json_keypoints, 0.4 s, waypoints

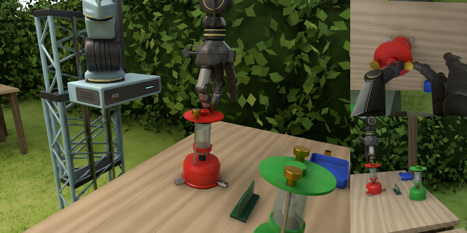R 563 -30 244, -1 1 -100, 5 100 1, 18, tips 0 -22 175, 30 96 176, 0 20 177, -30 95 176. Camera 876 -686 426, -53 79 -31, 83 56 0
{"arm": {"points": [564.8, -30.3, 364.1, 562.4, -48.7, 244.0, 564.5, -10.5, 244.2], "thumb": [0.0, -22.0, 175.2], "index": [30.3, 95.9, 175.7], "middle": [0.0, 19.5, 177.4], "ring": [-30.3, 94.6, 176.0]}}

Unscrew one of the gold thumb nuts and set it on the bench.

{"arm": {"points": [565.9, -31.0, 365.1, 572.7, -38.8, 245.0, 557.3, -21.2, 245.2], "thumb": [0.0, 6.6, 161.4], "index": [30.3, 94.0, 176.7], "middle": [0.0, -21.2, 155.0], "ring": [-30.3, 94.6, 175.7]}}
